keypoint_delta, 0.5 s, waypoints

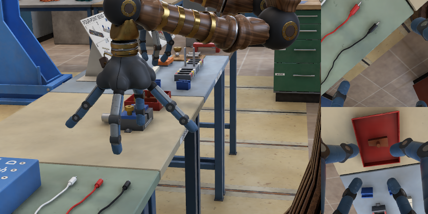R -51 384 1876, -1 100 -1, -35 1 94, 80, tips 0 -50 179, 50 0 179, 0 50 179, -49 0 179. L -85 403 1152, 0 100 0, 24 0 97, 162, tips 0 91 179, 144 0 160, 0 -91 179, -146 0 158. Base. Camera 1352, -1 29 96, 100 4 0

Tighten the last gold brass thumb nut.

R504500518506501505496499501t500500500i500500500m500500500r500499500 L500500500501499505499500496t500500500i503500497m500500500r500500500 B500500500
